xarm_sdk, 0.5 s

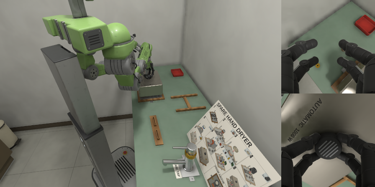R 530 139 161, 0 -1 -100, 99 16 0, 25, tips 19 -20 145, 18 21 145, -18 21 145, -18 -20 146. L 622 372 321, 69 15 -71, 21 -98 0, 36, tips 19 26 147, 18 -26 147, -18 -26 146, -18 26 147. Base. Camera -230 -743 807, 49 65 -58, 76 -64 -8
right.set_servo_cartesian([530.2, 139.1, 160.8, 179.9, 0.9, 99.3])
right.set_gripper_position(170)
right.move_thumb(19.1, -19.8, 145.0)
right.move_index(18.4, 21.4, 145.5)
right.move_middle(-18.4, 21.2, 145.5)
right.move_ring(-18.4, -20.2, 145.7)
left.set_servo_cartesian([622.4, 371.6, 320.7, -179.9, -45.0, 12.1])
left.set_gripper_position(243)
left.move_thumb(18.5, 25.6, 147.1)
left.move_index(18.4, -26.5, 146.6)
left.move_middle(-18.4, -25.7, 146.4)
left.move_ring(-18.4, 25.7, 146.8)
base.move(0.0, 0.0, 0.0)

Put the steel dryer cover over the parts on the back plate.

right.set_servo_cartesian([529.7, 139.2, 149.1, 179.8, 0.8, 99.2])
right.set_gripper_position(69)
right.move_thumb(18.2, 13.3, 125.8)
right.move_index(20.4, -27.6, 111.5)
right.move_middle(-16.4, -27.8, 111.5)
right.move_ring(-16.4, 28.8, 111.7)
left.set_servo_cartesian([621.8, 371.5, 321.1, -179.8, -45.0, 12.1])
left.set_gripper_position(240)
left.move_index(18.4, -25.5, 146.7)
left.move_middle(-18.4, -26.4, 146.5)
left.move_ring(-18.4, 26.2, 146.9)
base.move(-0.2, -0.1, 0.0)
